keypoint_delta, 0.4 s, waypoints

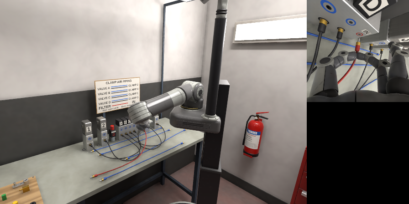R -79 639 1427, -1 67 74, 50 -64 58, 0, tips 0 -14 159, 30 95 177, 0 4 161, -30 95 176. Base. Camera 720, 1 27 96, 100 -2 0

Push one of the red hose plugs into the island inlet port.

R492506495513489512509485510t500523483m500468471r500500500 B500500500
